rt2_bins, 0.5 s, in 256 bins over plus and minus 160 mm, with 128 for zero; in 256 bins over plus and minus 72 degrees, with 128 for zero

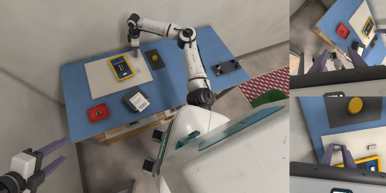R 485 -557 892, 0 0 -100, -38 93 0, 31. L 500 140 1130, 1 -50 -86, 2 -86 50, 70. Base. Camera 217 52 1675, 11 -37 -92, -94 -33 1

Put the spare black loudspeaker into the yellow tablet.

0 146 143 155 128 128 172 255 128 128 128 128 128 128 116 128 128 128
